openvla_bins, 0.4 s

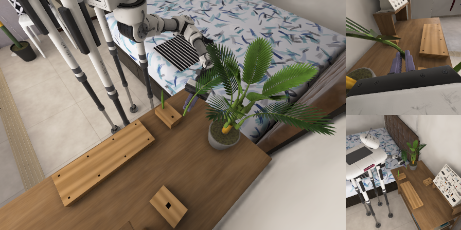R 64 -32 691, -50 84 -20, -87 -47 18, 11. Base. Camera 754, 2 -52 -85

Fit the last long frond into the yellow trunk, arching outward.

200 101 116 139 113 100 0 128 128 128
